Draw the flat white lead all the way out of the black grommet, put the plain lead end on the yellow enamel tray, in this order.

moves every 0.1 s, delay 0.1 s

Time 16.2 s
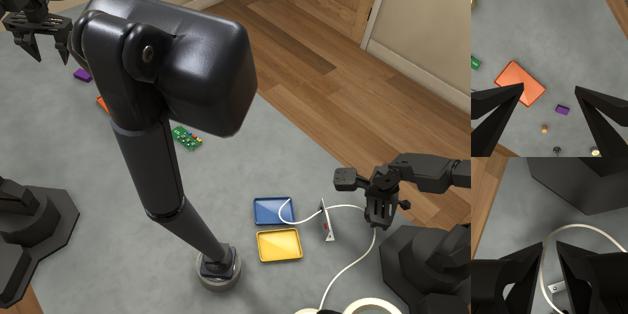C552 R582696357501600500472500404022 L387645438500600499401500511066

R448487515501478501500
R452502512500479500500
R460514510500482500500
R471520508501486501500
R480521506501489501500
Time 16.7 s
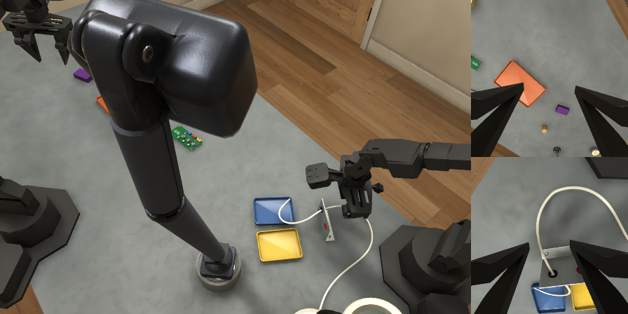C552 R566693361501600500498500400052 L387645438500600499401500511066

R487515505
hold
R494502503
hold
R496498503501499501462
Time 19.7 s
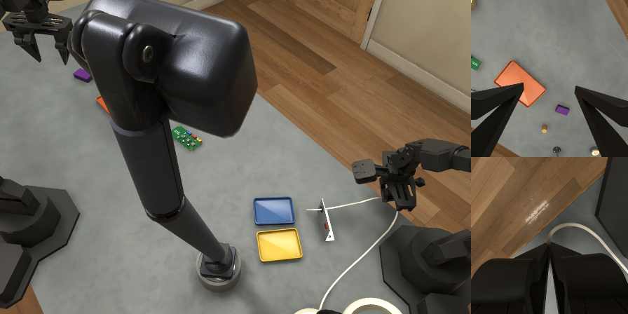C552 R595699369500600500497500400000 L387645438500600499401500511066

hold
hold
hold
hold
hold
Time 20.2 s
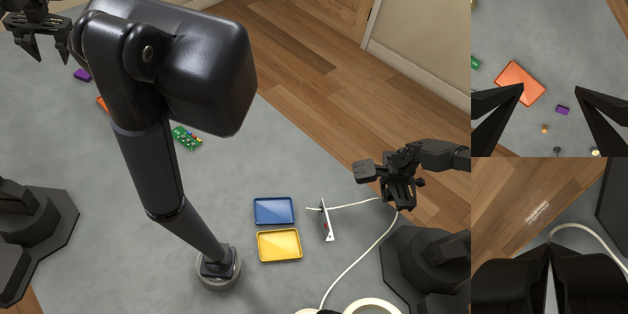C552 R595699369500600500497500400000 L387645438500600499401500511066

hold
R495490499501499500540
R488482497501499500540
R475473495502497500540
R463468494503496501540
R450473491503495501534
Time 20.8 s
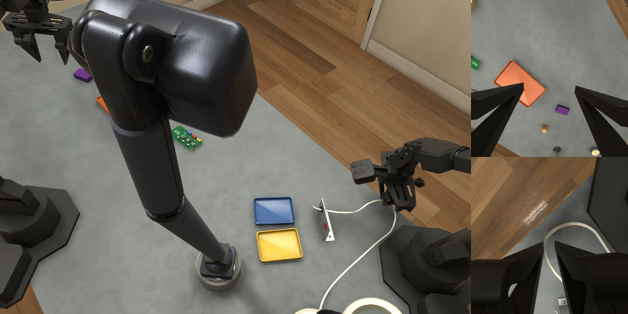C552 R593696367501600499497499400018 L387645438500600499401500511066

R441481488503494502500
R437489487502494502500
R438498487501493501500
R447508489
R457517492501495501500
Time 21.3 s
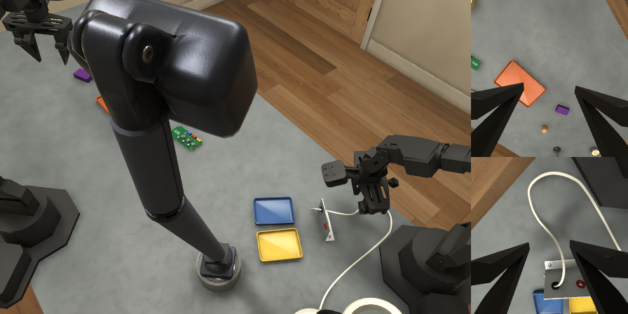C552 R573690362501600500503500400052 L387645438500600499401500511066

R471521496
R481521499501497501500
R488514501
hold
hold
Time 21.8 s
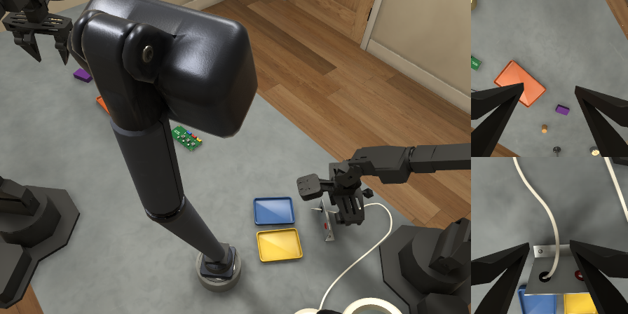C552 R563697360500600501507501400052 L387645438500600499401500511066

hold
hold
hold
hold
hold
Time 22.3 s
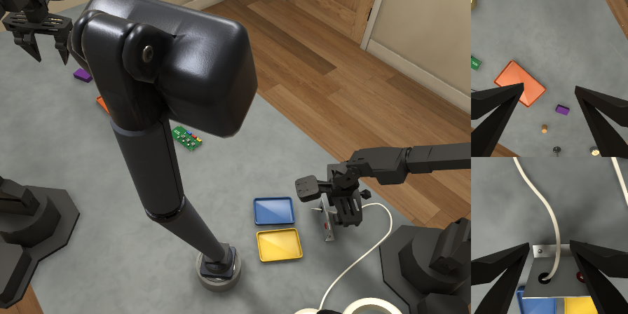C552 R562698360500600501507501400052 L387645438500600499401500511066

R499500497501500501462
R500500494501500501460
R500500493501500501460
R500499496501499501460
hold
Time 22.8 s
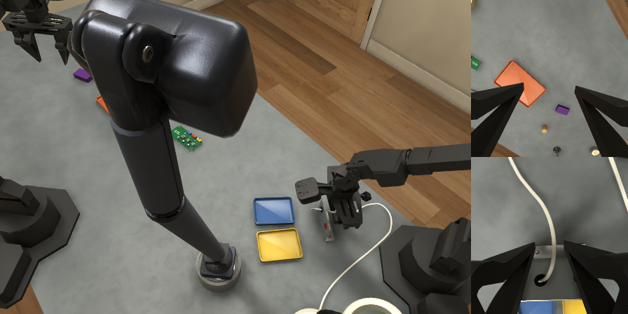C552 R562699358501600500507500400033 L387645438500600499401500511066

hold
hold
hold
hold
hold
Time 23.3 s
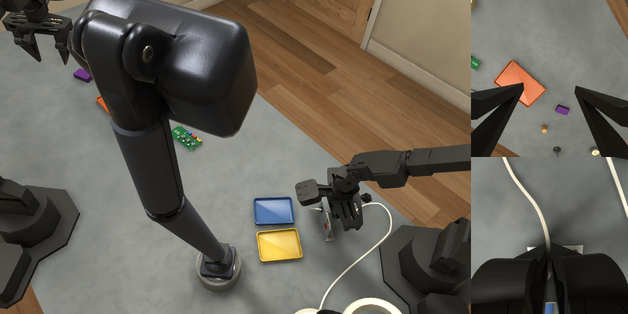C552 R563699358501600500507500400000 L387645438500600499401500511066

hold
hold
hold
hold
hold
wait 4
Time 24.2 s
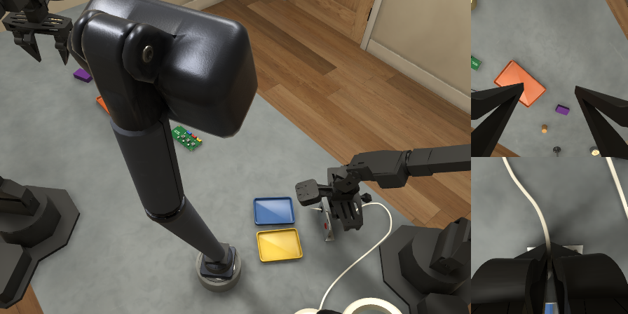C552 R563699358501600500507500400000 L387644438499600499401500511066

hold
hold
hold
hold
hold
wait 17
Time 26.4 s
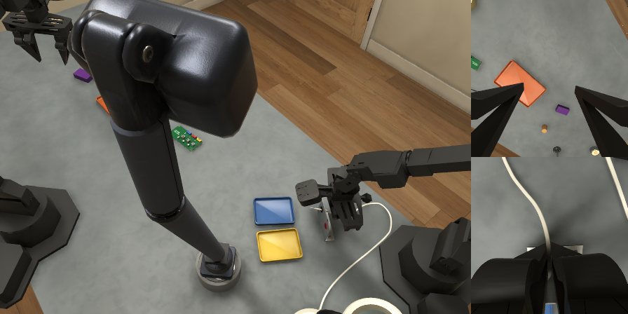C552 R563699358501600500507500400000 L387644438499600499401500511066

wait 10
R499496501
R506494501
R515491501
R524484502
R530476502
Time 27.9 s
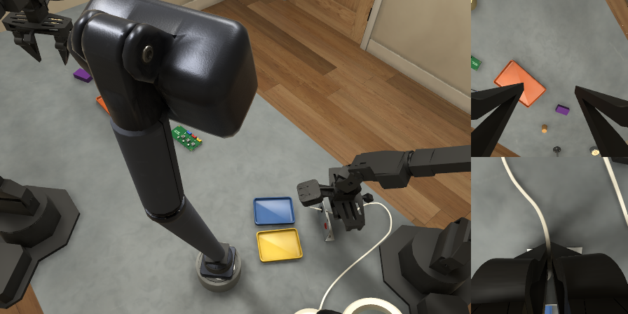C552 R564699358501600501508501400000 L387644438499600499401500511066

R530470501
R528468500
R524471499
R520476499
R513484499
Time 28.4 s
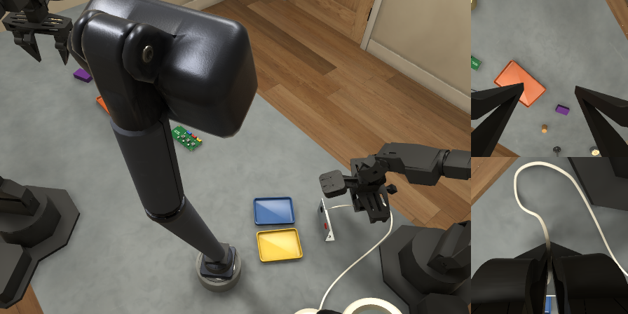C552 R575690358500600501509501400000 L387644438499600499401500511066

hold
hold
R501496500
hold
hold
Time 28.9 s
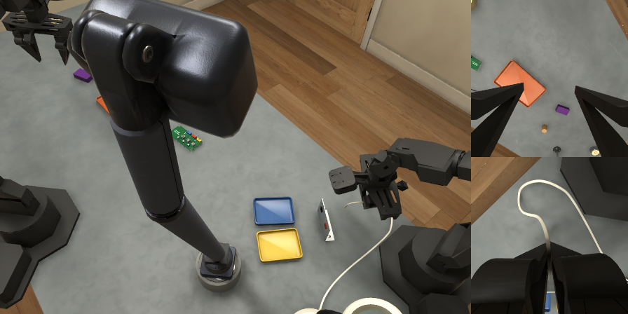C552 R578687358500600501508501400000 L387644438499600499401500511066

hold
hold
hold
hold
R492494491498499502500
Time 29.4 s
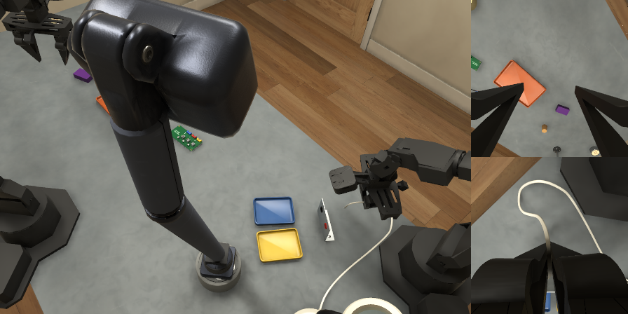C552 R578686358500600501508501400000 L387644438499600499401500511066

R483491480495497504500
R471487466492494506500
R460483458489491508500
R450482455487489510500
R442485457484489510500
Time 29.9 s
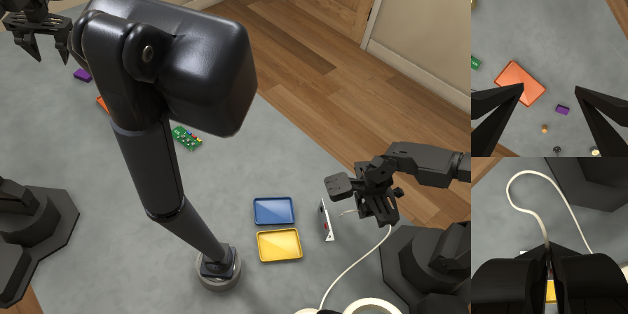C552 R572685349498600493513493401000 L387644438499600499401500511066

R436492467481492510500
R432498479479496511500
R430504492478499512500
R432509500478500511500
R441514501482501509500
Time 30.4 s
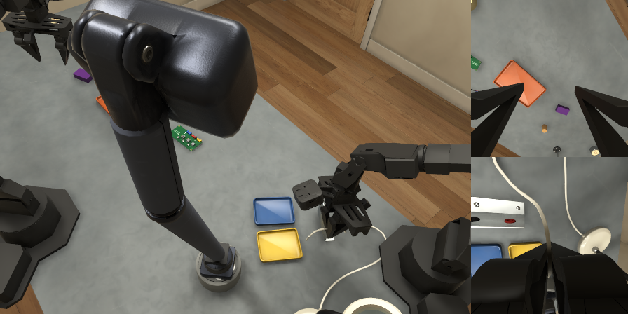C552 R550683337487594467525471408000 L387644438499600499401500511066

R452519497487502507500
R465523490
R474526484
R481525482
R487523483
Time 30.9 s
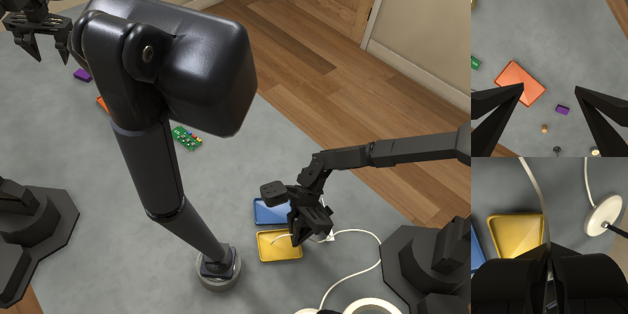C552 R534691334480585452527457414000 L387644438499600499401500511066

R494517487
hold
R499504496499500500500
hold
hold
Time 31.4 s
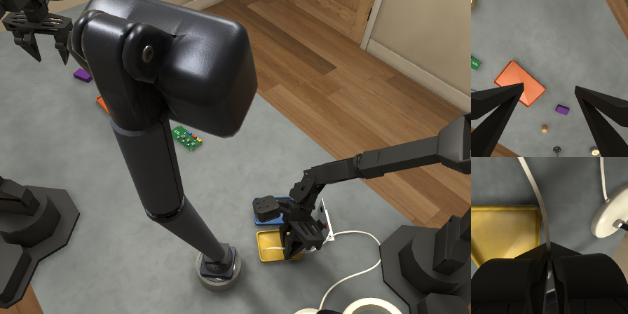C552 R531697330479585452527458414000 L387644438499600499401500511066

hold
hold
R499499499500500501516
hold
hold
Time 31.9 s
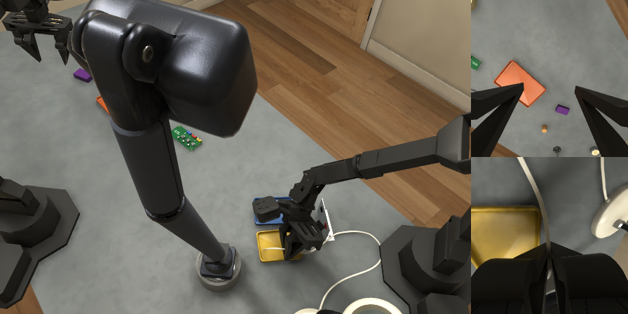C552 R531697330480585452527457414003 L387644438499600499401500511066

hold
R500496500500500500504
R501488503
R504477508500500501507
R506462514500500502500
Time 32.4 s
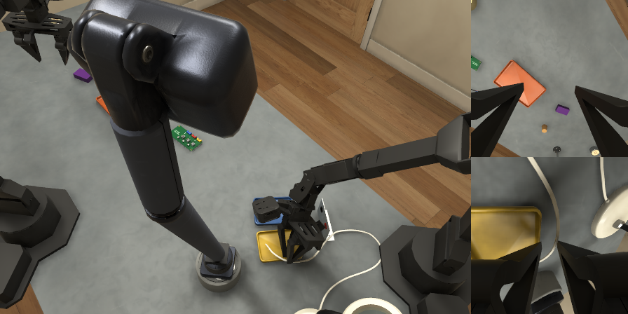C552 R531697330480585451527457414020 L387644438499600499401500511066

R507448521501500504508
R510440525
R514438528502500504507
R518440529
R520447528
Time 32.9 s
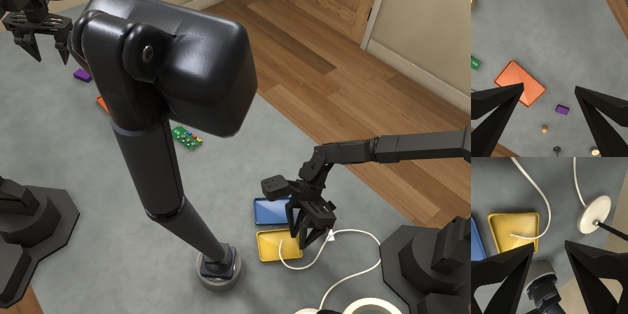C552 R536683336482584450527455415042 L387644438499600499401500511066

R518456524
R514466519
R507476512
R503483507502500503503
hold
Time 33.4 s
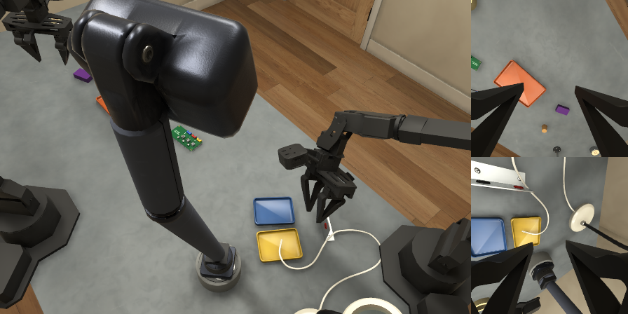C552 R543670344482584450526455415042 L387644438499600499401500511066

R498489503
hold
hold
hold
hold
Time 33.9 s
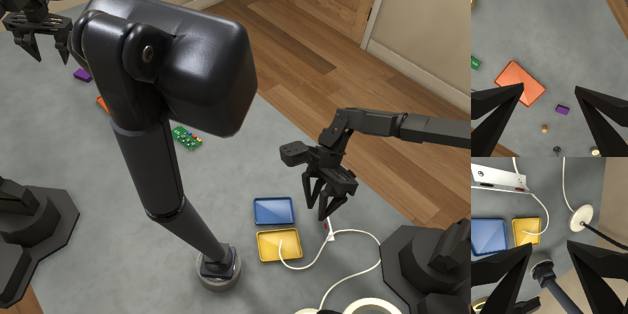C552 R544670344482584449526455415045 L387644438499600499401500511066

hold
hold
hold
hold
hold
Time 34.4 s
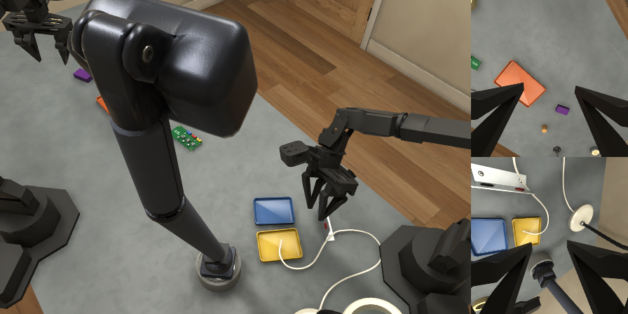C552 R544670344482584450526455415045 L387644438499600499401500511066

done
